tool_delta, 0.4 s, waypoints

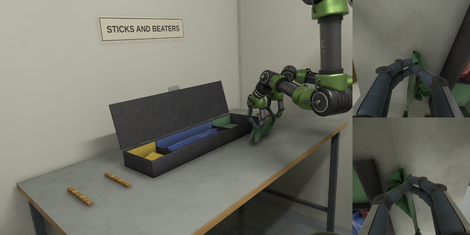R 501 389 1469, 0 100 0, 72 0 -69, 0, tips 0 -7 144, 12 5 146, -12 4 146. L 361 388 1317, 0 100 0, -74 -1 67, 0, tips 0 6 145, 12 -6 147, -12 -4 146. Base. Camera 1295, -2 24 97, 100 8 0

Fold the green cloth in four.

R499494463500500502500t500527483i500478488m500479488 L499509462500500501500t500471481i500523488m500522488 B500500500
